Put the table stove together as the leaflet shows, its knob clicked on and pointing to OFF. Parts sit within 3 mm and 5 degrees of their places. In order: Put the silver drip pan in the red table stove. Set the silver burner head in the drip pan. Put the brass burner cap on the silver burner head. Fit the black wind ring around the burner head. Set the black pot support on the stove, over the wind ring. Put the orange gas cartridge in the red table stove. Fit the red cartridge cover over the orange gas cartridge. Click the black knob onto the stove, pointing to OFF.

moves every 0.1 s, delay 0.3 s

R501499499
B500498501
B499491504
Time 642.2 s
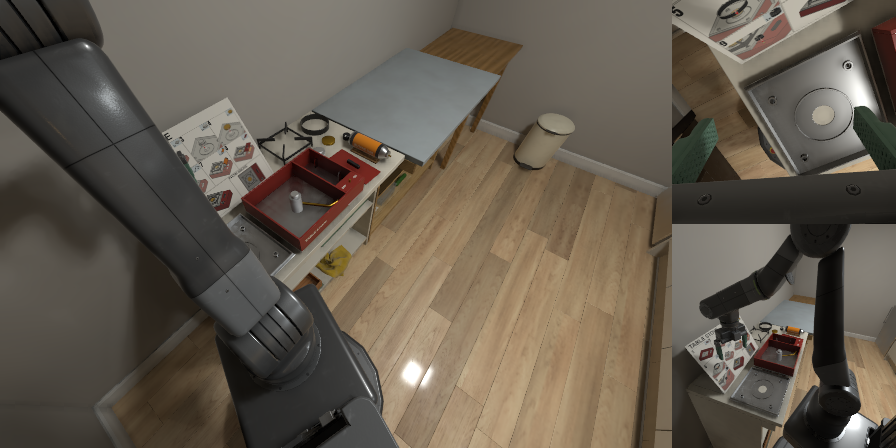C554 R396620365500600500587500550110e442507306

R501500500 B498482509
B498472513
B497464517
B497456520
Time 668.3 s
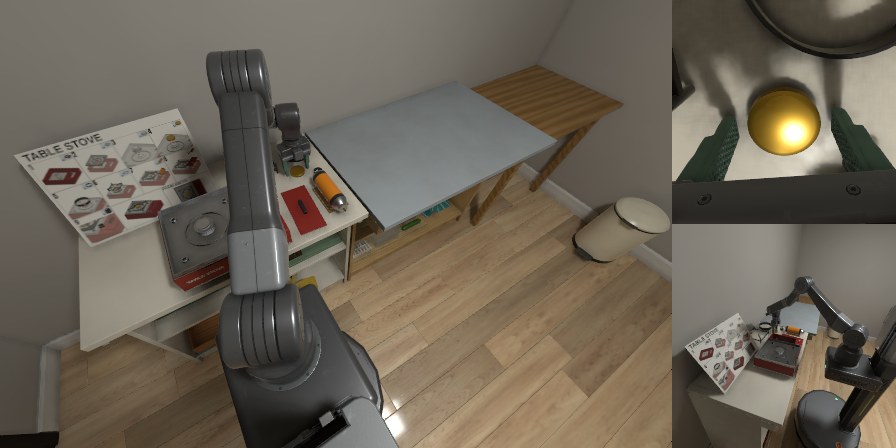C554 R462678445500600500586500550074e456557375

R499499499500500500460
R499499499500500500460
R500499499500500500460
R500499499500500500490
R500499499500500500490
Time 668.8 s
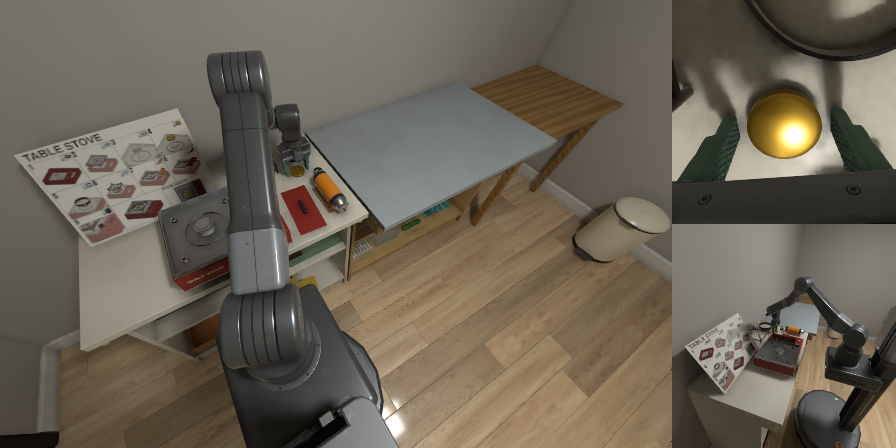C554 R462678445500600500586500550062e456558375

R500499499500500500490
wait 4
R499487498
R498474497
R494461491
R488456481
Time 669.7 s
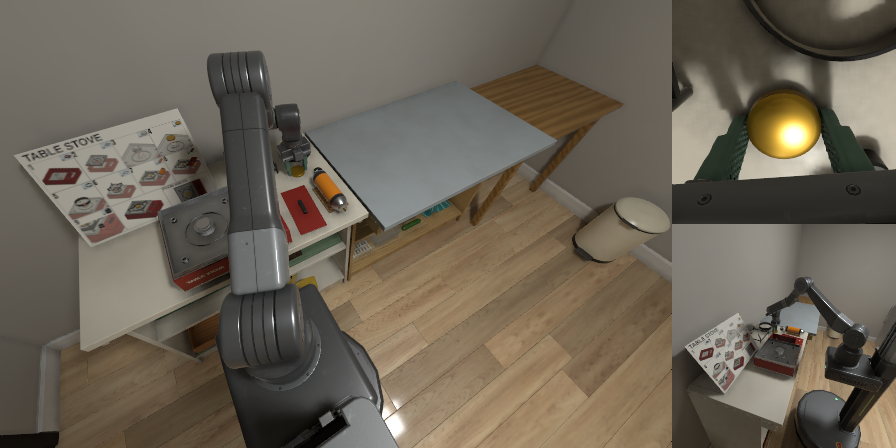C554 R462678445500600499586500550057e456558375

R479459471
R472467462
R469477457
R468483455
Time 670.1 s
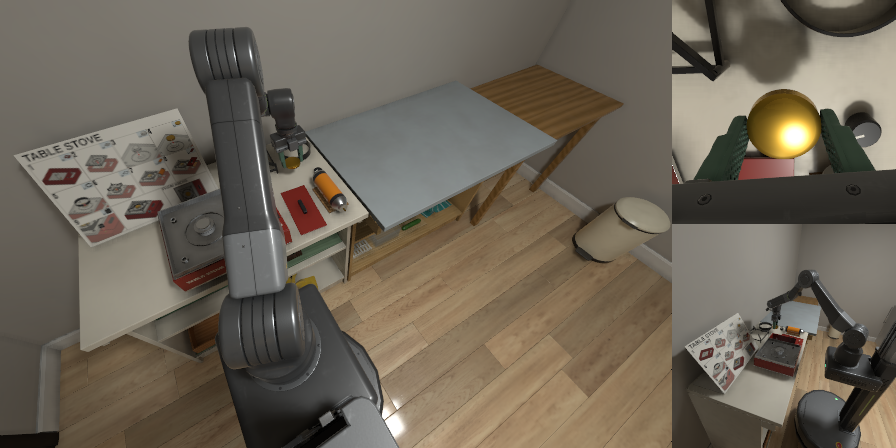C554 R458662440500600500586500550057e455547369

R467488454
R466491453
R466493453
R466493453
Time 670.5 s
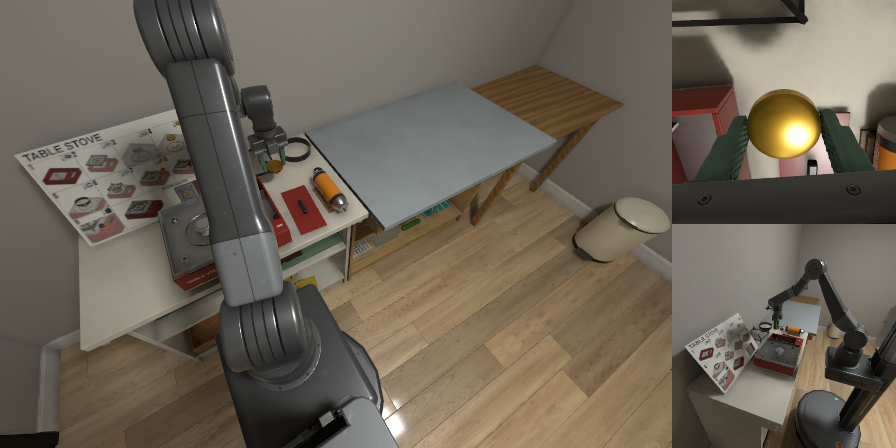C554 R445653422500600500586500550057e449532355

R466493453
R467493453
R467494454
R467494454
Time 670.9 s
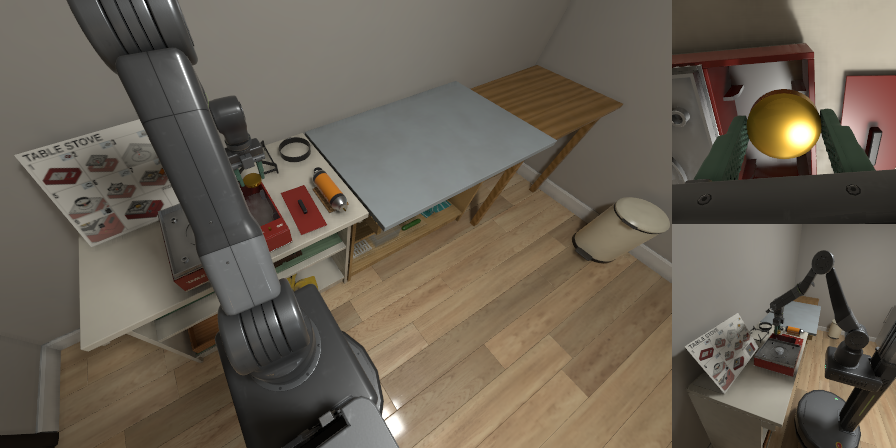C554 R430650402500600500586500550057e443524342

R466495454
R467496454
R471500459
R476502466
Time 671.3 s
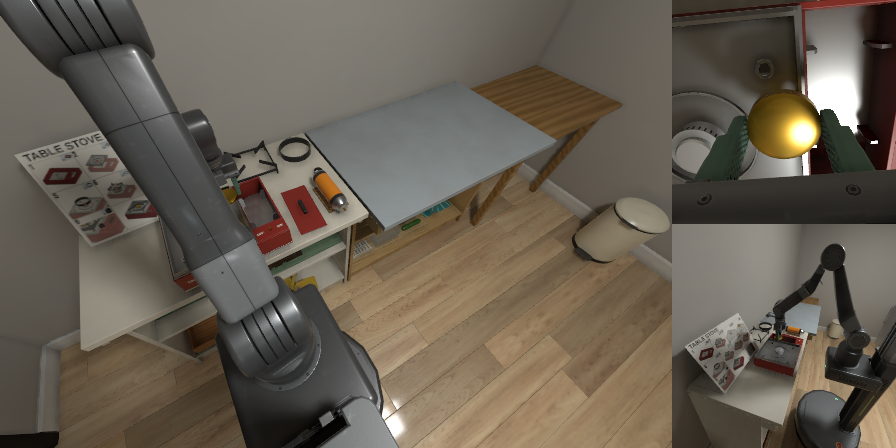C554 R416648383500600500586500550057e437517330

R484506477
R491507486
R497505494
hold
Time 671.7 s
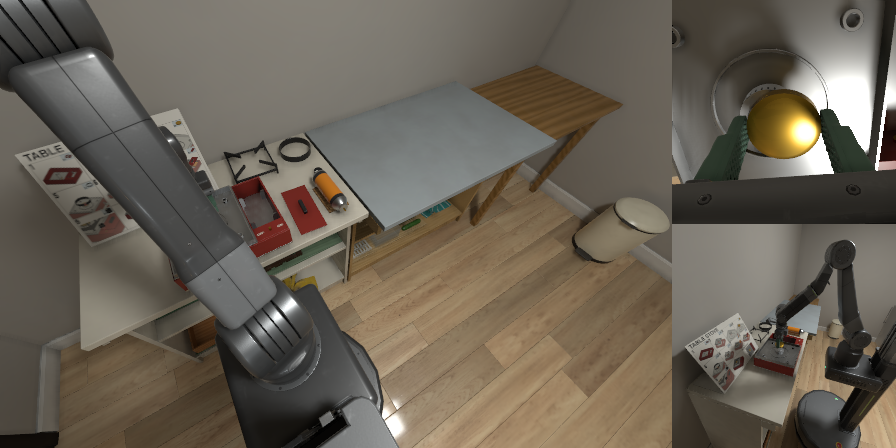C554 R404648367500600500586500550057e432515320

hold
hold
hold
hold
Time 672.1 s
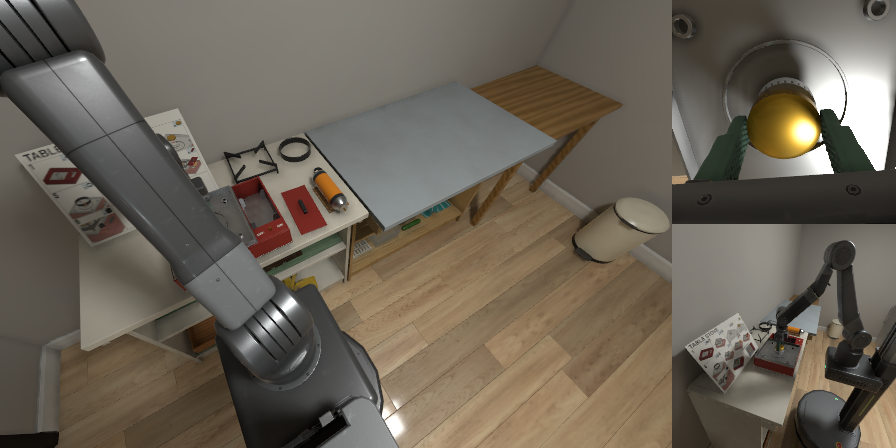C554 R403650365500600500586500550057e429515319

hold
R502499500
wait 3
R501504499
R501509499
R500510499
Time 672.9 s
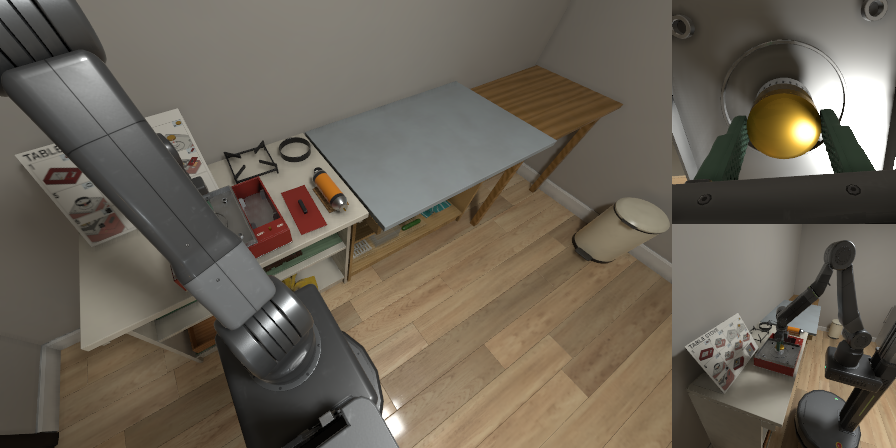C554 R403650365500600500586500550057e430515319

R500508499
R501504499
hold
hold
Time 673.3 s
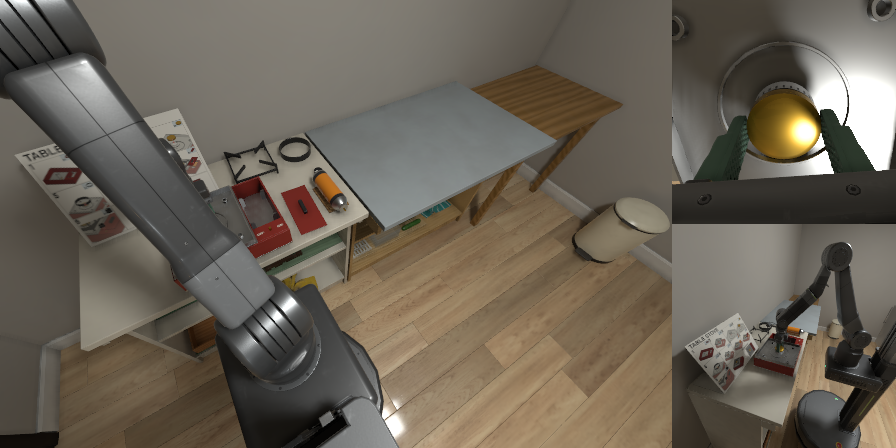C554 R403653365500600500586500550057e428517320

hold
R501500500500500500512
hold
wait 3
R501499499
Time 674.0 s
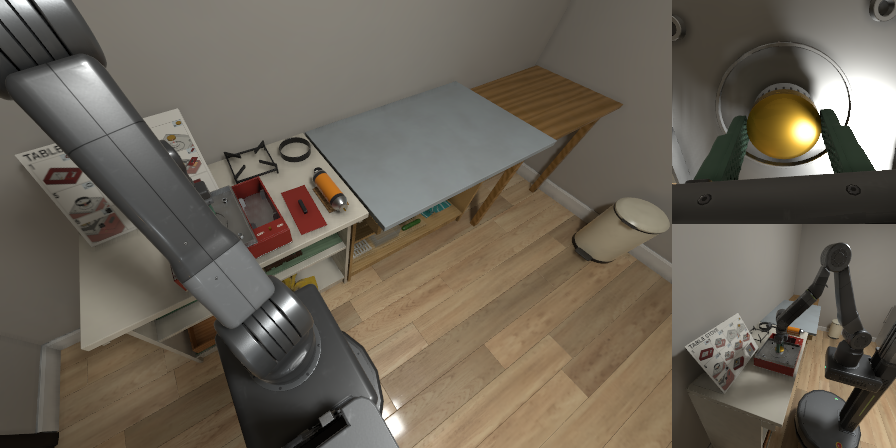C554 R403654365500600500586500550057e427517321

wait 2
R501489499
R502480502
R507481515
R513490531500500500460
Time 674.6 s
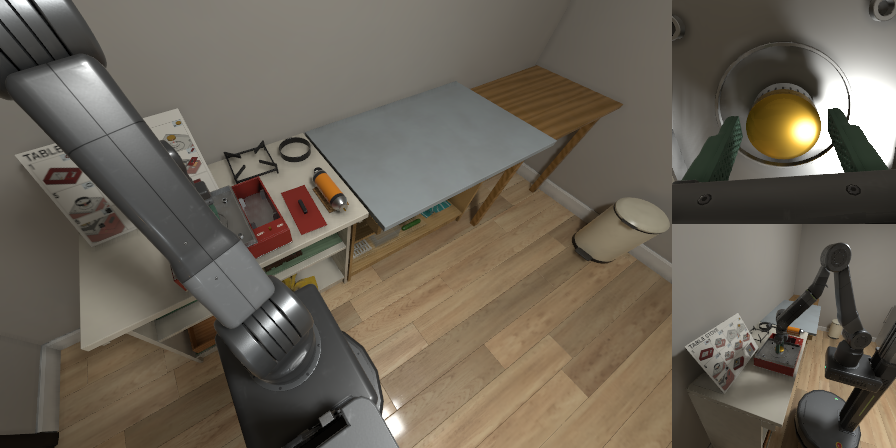C554 R403654365500600500586500550069e427517321

R518497544500500500460
R520500551501500500460
R521501553
R521502552500500500469
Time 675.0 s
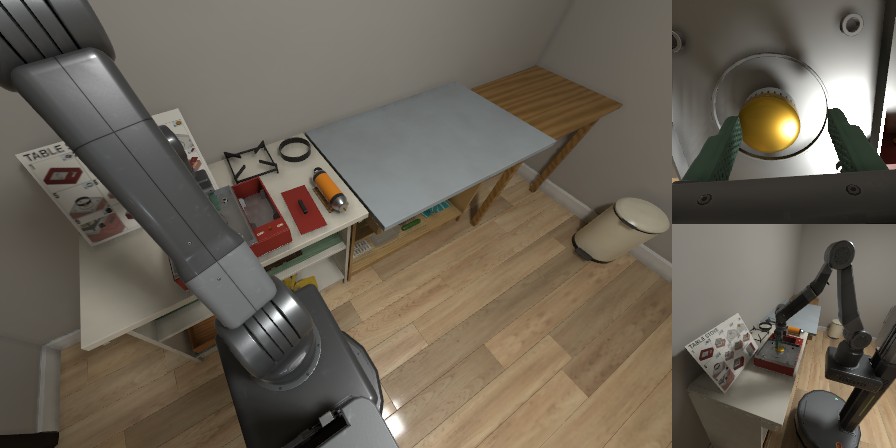C553 R406648372500600500586500550069e432516322

R521503552
R522504552
R522504552
R521503552
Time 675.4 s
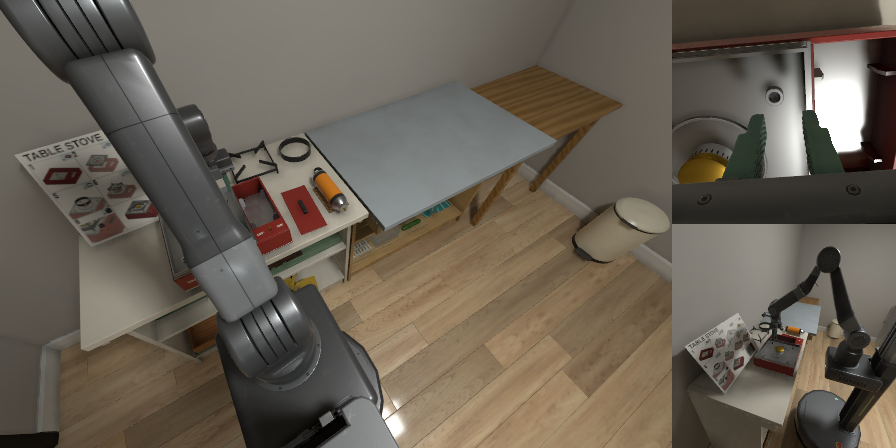C554 R414648394500600499586500550029e435521334

R521503552
R521503552
R521504552
R521504552
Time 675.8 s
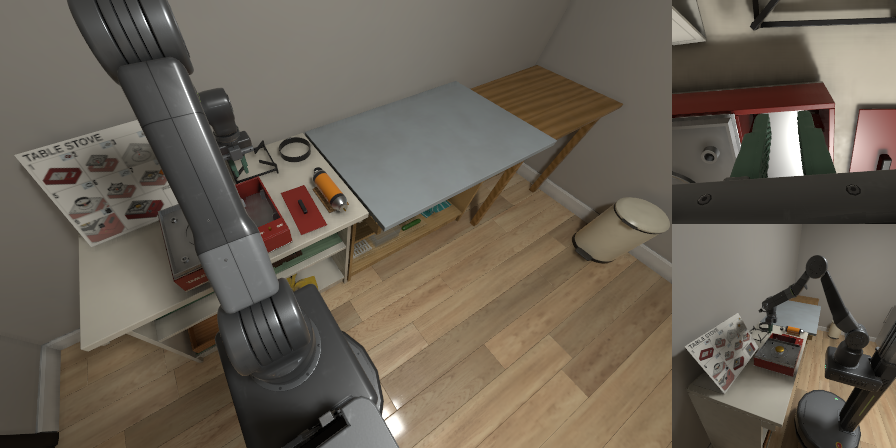C554 R422650413500600499586501550021e438530348

R521506552
R520509551
R519515549
R518520546
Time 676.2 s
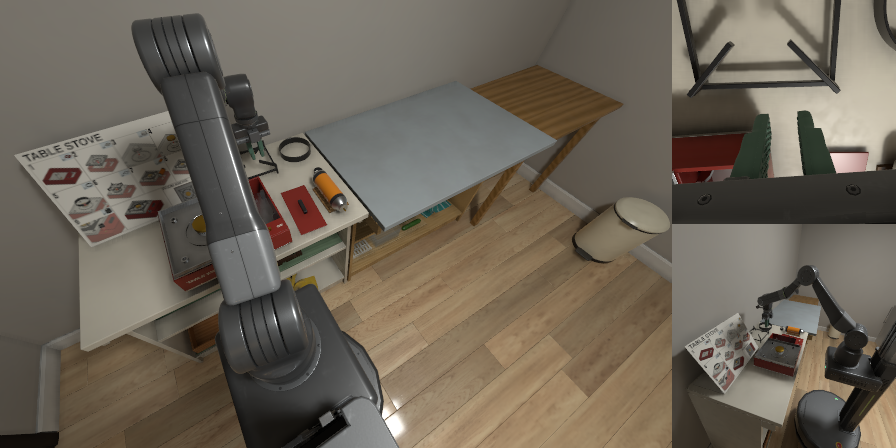C554 R432652439500600499586501550021e442542362

R515525536
R510527525
R505523513
R501516505
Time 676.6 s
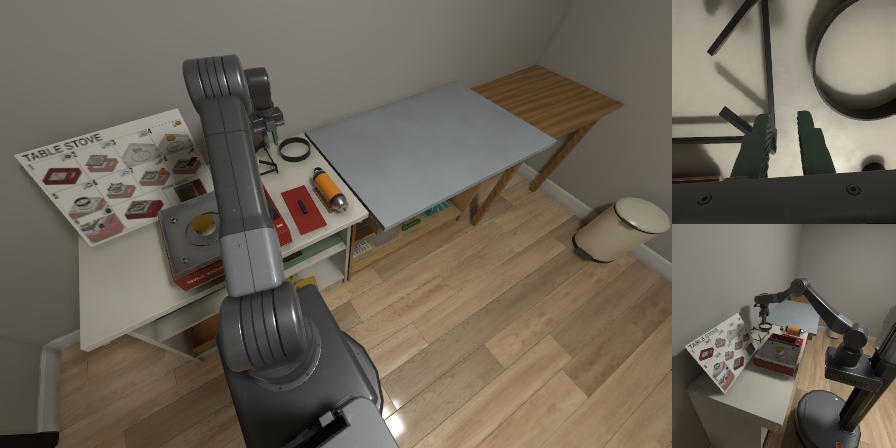C554 R440658460500600499586501550021e446562376

R500507500
R500502499
hold
hold
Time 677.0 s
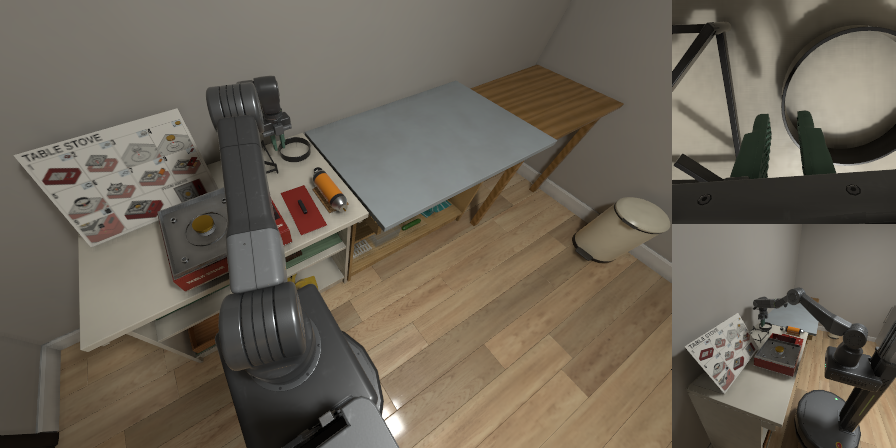C554 R443668467500600499586501550021e447575381

hold
hold
R499498499
R498498498
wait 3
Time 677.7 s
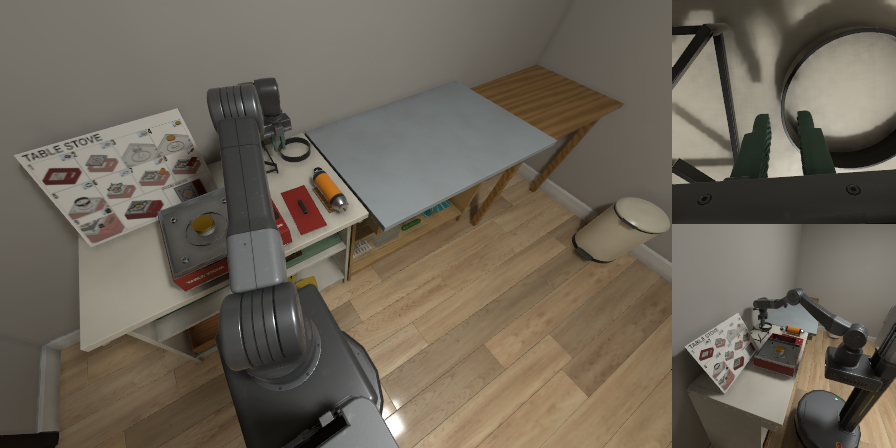C554 R443669468500600500586500550021e447576381

R500508499
R500516499
R500517499
R500511499
R500505499
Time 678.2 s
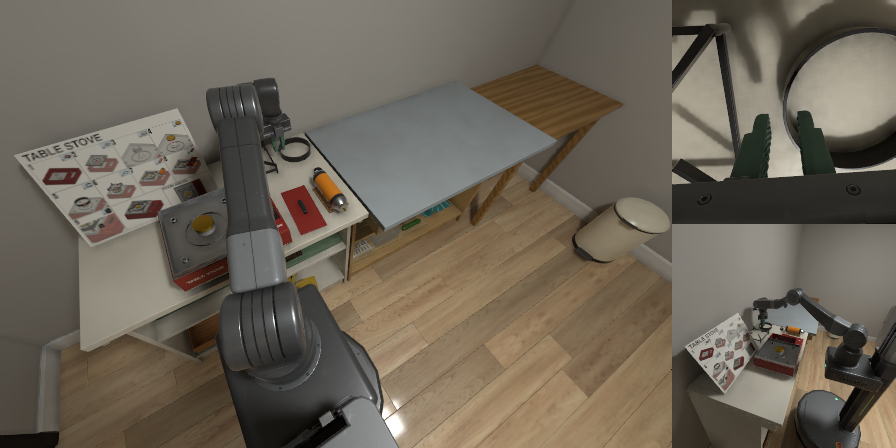C554 R443670468500600500586500550021e447576382

hold
hold
R500499499501500500479
hold
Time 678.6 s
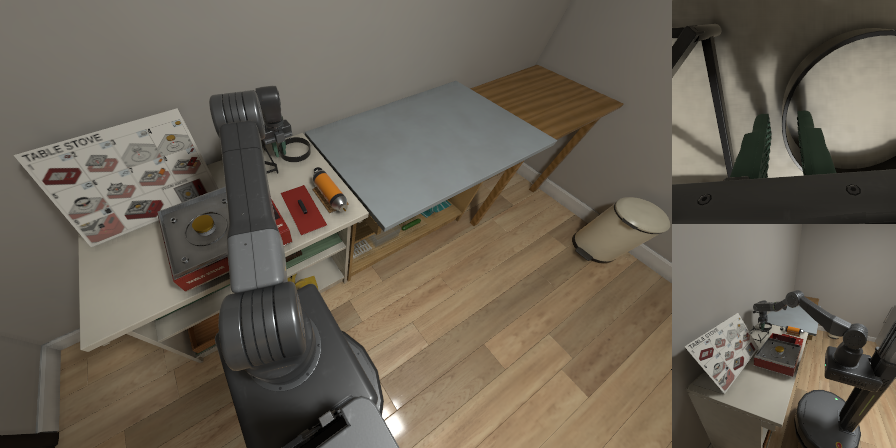C554 R443676467500600500586500550021e446580382

hold
hold
hold
hold
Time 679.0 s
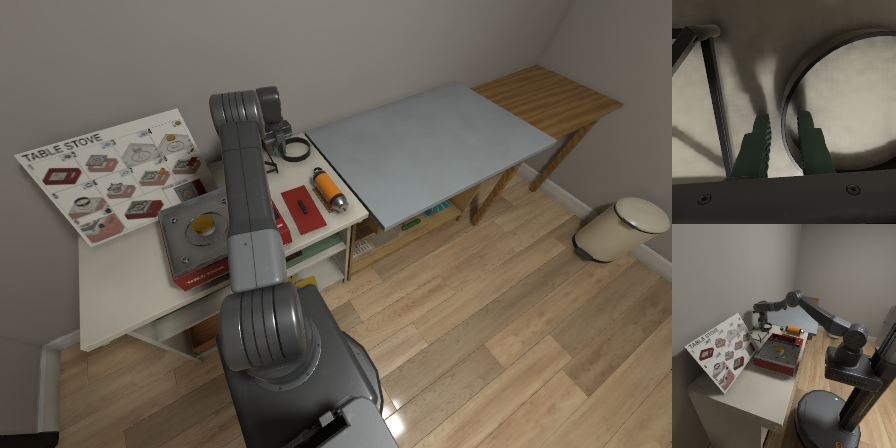C554 R443676468500600500586500550021e446579382

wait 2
R499488498
R498477497
R495466488
R490463477
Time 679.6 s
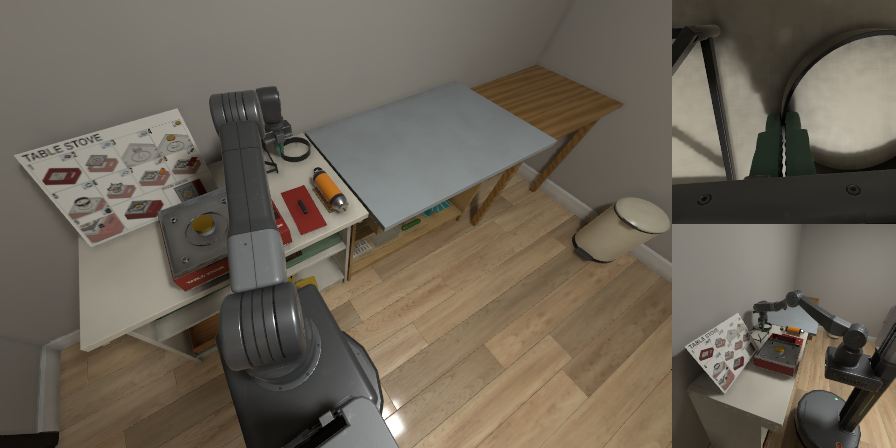C554 R443676468500600500586500550003e446579382

R484464466
R480472458
R478479454
R477484453
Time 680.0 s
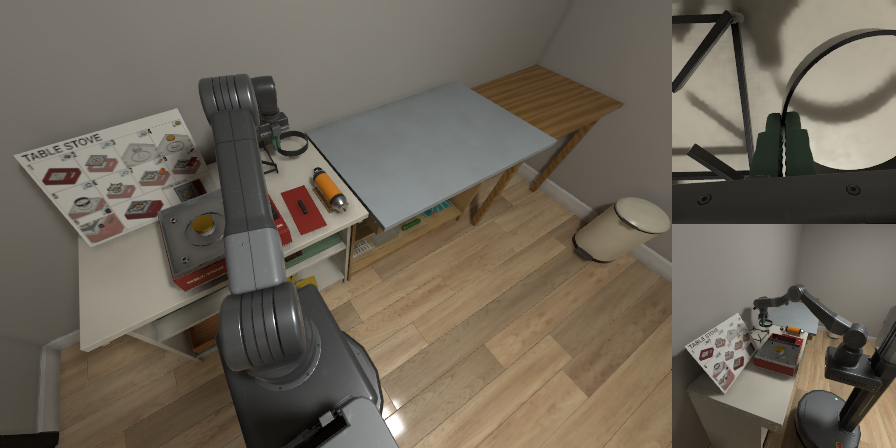C554 R441664463500600501586500550003e446567378

R477487452
R477488451
R477489451
R477490452
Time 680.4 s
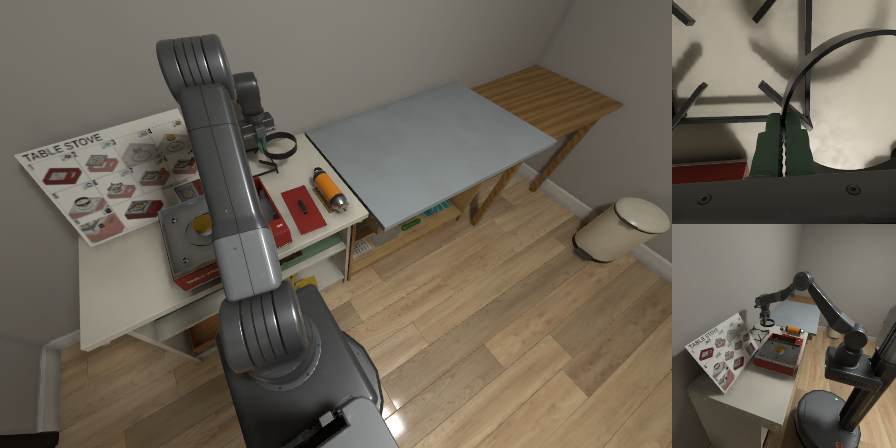C554 R433655447500600501586500550003e442547366

R477491452
R477490451
R477490451
R477490452
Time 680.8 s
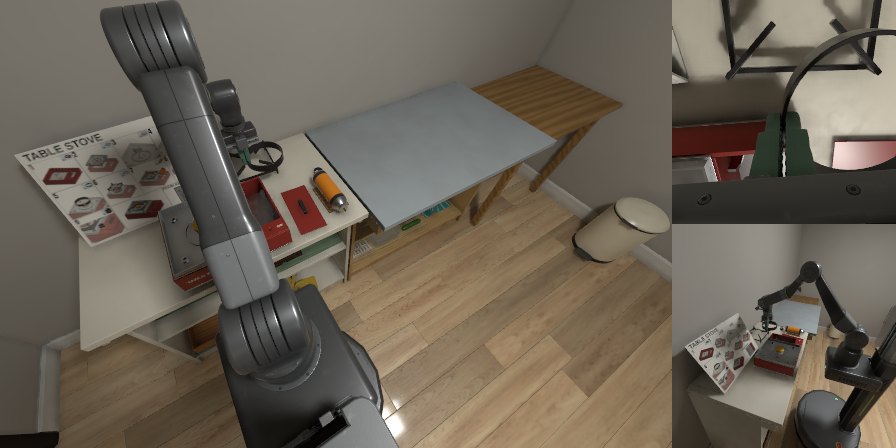C554 R422650425500600501586500550003e437534353

R477490452
R477490452
R477491452
R477491452
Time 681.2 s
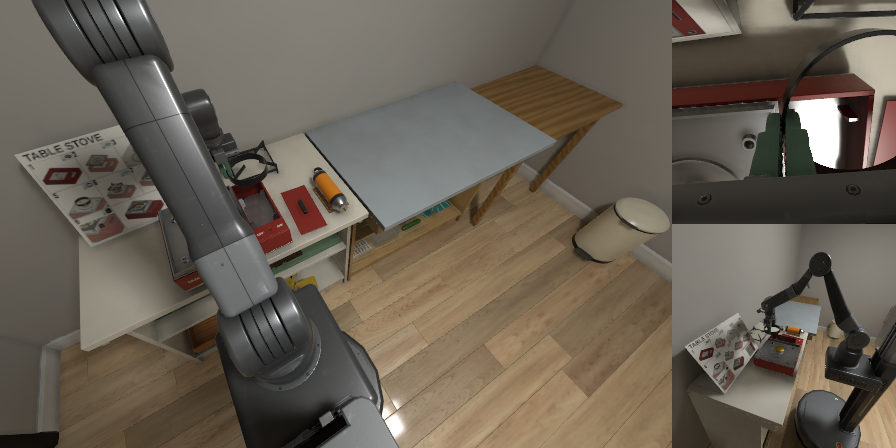C554 R412646404500600501586500550003e434525339

R477493451
R478496451
R478502452
R479508455
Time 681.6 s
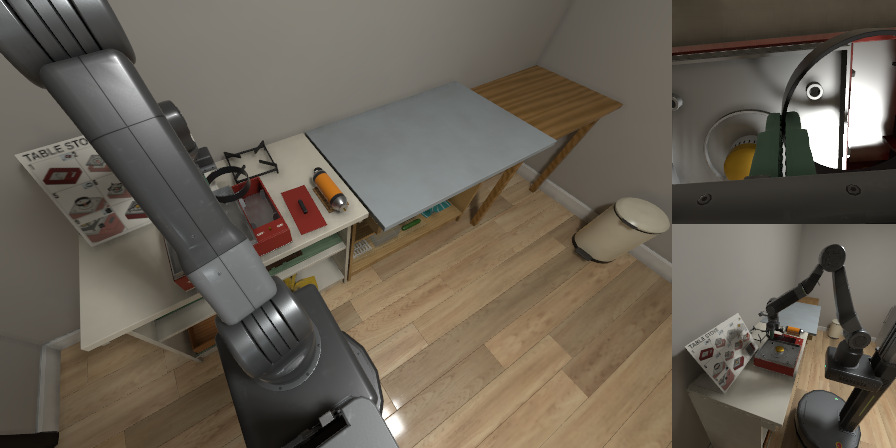C554 R402643384500600501586500550003e432518326

R484516464
R489521475
R494520486
R498515494
